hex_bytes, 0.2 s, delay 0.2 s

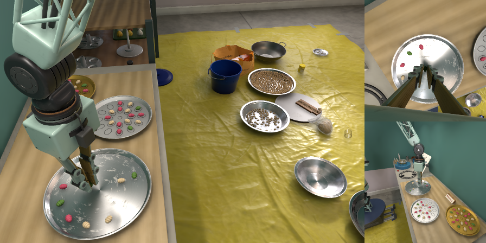R -246 594 418, 0 100 1, 44 0 90, 14. Camera 658, 0 68 73, 100 0 0

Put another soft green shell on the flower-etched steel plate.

93B9EC7C87E87F28C1EC3
